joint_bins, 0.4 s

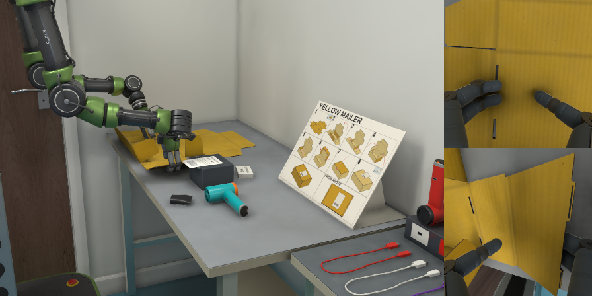R joints 12 4 75 59 -93 74, 476 -161 820, 3 35 -94, -1 -94 -35, 47, tips 0 -32 130, 12 31 131, -12 32 131. L joints 0 1 82 40 -75 73, 518 154 807, 27 2 -96, -6 -100 -4, 46, tips 0 32 130, 12 -31 131, -12 -31 130. Torso joints 732. Base. Camera -80 -1746 1429, 41 86 -31, 90 -43 0

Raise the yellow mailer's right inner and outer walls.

108 114 169 123 141 151 94 128 128 128 128 128 128 128 128 128 128 128 128 128 128 128 113 128 128 128 128 128 128 128 128 128 128 128 128 128
